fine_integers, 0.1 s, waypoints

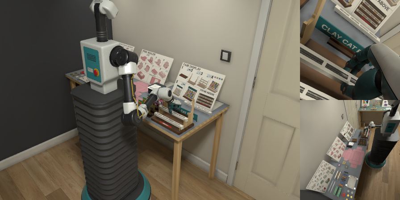R 323 -298 891, 2 3 -100, 99 -11 2, 17, tips 15 30 124, 24 61 126, 6 62 125, -10 42 56, -22 42 51. Base. Camera -944 -1170 1798, 67 57 -47, 65 -76 0
32343,-29794,89095,-23357,-20888,-546,1703,1454,2968,12438,2363,6131,12596,592,6210,12471,-1045,4208,5589,-2210,4154,5076,0,0,0

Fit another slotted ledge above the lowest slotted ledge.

32282,-29794,88973,-23351,-20876,-536,261,1602,4664,11949,2215,5275,12355,566,5640,12234,-1067,4231,5575,-2140,4155,5150,-12,-48,-8
